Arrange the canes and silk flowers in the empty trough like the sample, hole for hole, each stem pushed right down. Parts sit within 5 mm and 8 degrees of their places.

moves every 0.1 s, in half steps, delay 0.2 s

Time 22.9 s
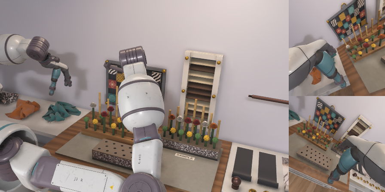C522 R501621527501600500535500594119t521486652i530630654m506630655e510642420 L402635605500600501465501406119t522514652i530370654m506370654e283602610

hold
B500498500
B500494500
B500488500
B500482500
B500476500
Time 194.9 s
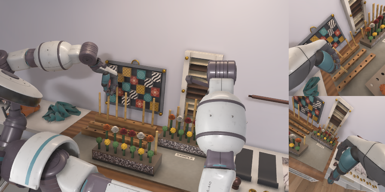C522 R570621501500600500535500594119t521486652i530630654m506630655e548645397 L463641608500600499439499421000t524449651i531432652m506429650e333607597

L511534419
L505534447496502501500
L503528470
L501518489
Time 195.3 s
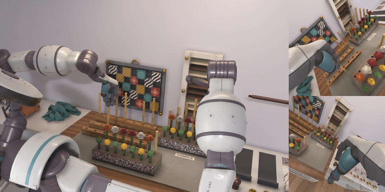C522 R570621501500600500535500594119t521486652i530630654m506630655e548645397 L466647588500600497435498424000t524449651i531432652m506429650e336606597

hold
hold
hold
hold
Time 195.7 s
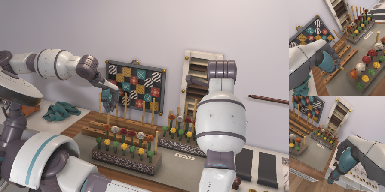C522 R570621501501600500535500594119t521486652i530630654m506630655e548645397 L466651584499600496434497425000t524449651i531432652m506429650e338608598

hold
L500504490
L497508478
L496510476
L497510480
L499510488
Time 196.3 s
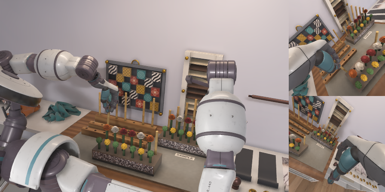C522 R570621501501600500535500594119t521486652i530630654m506630655e548645397 L466651582499600496434496425000t524449651i531432652m506429650e338608598

L500510494
L500512498
L500514498
L500518500
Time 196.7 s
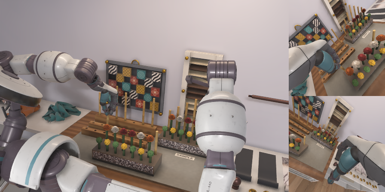C522 R570621501501600500535500594119t521486652i530630654m506630655e548645397 L466653579499600496434497425000t524449651i531432652m506429650e339608598

L500524498e497508503
L495530497501502496500e488512503
L490534494504502493500
L486536495504500493500
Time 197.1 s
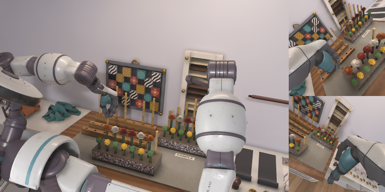C522 R570621501501600500535500594119t521486652i530630654m506630655e548645397 L466657579499600496434497425000t524449651i531432652m506429650e339610598

L488538493502500493500
L493530496
L498522499
hold
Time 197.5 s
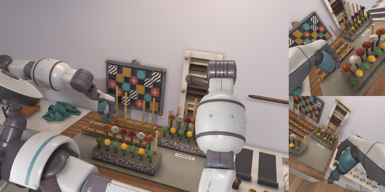C522 R570621501501600500535500594119t521486652i530630654m506630655e548645397 L464664578504600499434502425000t524449651i531432652m506429650e335614600

hold
hold
Lt499502500i500498500m500498500
Lt500501499i499498500m501498500
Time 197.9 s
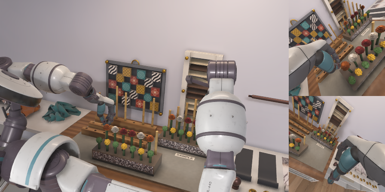C522 R570621501501600500535500594119t521486652i530630654m506630655e549645397 L464667578505600499434502425000t524449651i531432652m506429650e334616600

Lt500501499m501498500
L500502500502500500500t501502499i499498500m501498500
Lt501504500i500498500m500498500
L500500500t500506501m499498500
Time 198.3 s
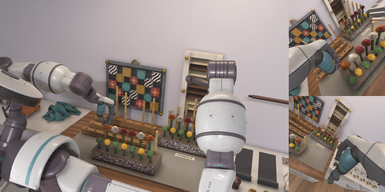C522 R570621501501600500535500594119t521486652i530630654m506630655e549645397 L464667578505600499434502425002t524451651i530430652m506427650e334616600

Lt499504501i501498500m499498500
Lt498503501i500498500m500497501
Lt498502501i500498500m500496502
Lt498502501i499496501m500496502
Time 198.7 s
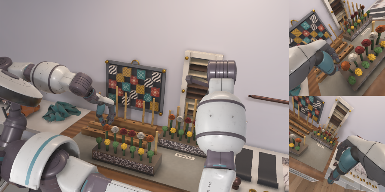C522 R570621501501600500535500594119t521486652i530630654m506630655e549645397 L464667578505600499434503425009t524456651i530427652m506424650e334616600

Lt498503501i500495501m500496502
Lt499503501i500495501m500496501
Lt499503501i500495501m500497501
L500494500t500506501i504497501m503500502
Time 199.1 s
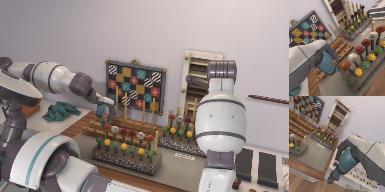C522 R570621501501600500535500594119t521486652i530630654m506630655e549645397 L464667578505600499434503425017t521459653i530423653m506419652e334616600

L500478500t500505500
L506460507500498500500e504474493
L522444521500496500500e515468492
L539440540500492500500e533470492
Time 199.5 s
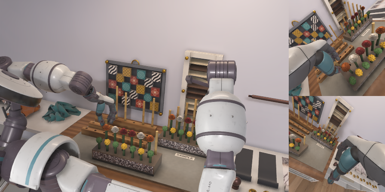C522 R570621501501600500535500594119t521486652i530630654m506630655e549645397 L464664578505600499434503425025t521464653i534419654m508418654e334616600

L554448561499486502500e549472492
L565460572500480502500e564474490
L571468577500476502500e575474487
L570470575502474501500
